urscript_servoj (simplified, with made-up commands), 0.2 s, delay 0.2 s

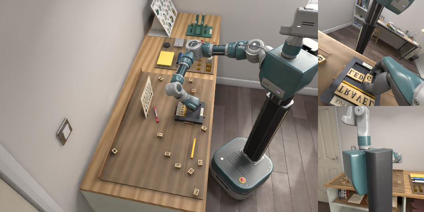R joints 62 59 -72 95 111 -101 -95, 396 -249 930, -14 -13 -98, -70 71 1, 13, tips 15 26 124, 15 65 125, 7 44 67, -10 41 60, -22 41 54. Torso joints 738. Base. Camera 1071 436 2030, -36 -55 -75, -83 56 -2
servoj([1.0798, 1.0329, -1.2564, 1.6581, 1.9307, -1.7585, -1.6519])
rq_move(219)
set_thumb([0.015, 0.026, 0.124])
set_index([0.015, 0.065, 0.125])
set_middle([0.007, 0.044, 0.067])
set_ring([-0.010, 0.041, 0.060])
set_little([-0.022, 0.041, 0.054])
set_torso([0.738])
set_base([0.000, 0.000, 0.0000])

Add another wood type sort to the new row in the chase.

servoj([1.0401, 1.0215, -1.2675, 1.6350, 1.8981, -1.7235, -1.6852])
rq_move(255)
set_thumb([0.015, 0.031, 0.123])
set_index([0.016, 0.061, 0.124])
set_little([-0.021, 0.040, 0.055])
set_base([0.000, 0.000, 0.0004])
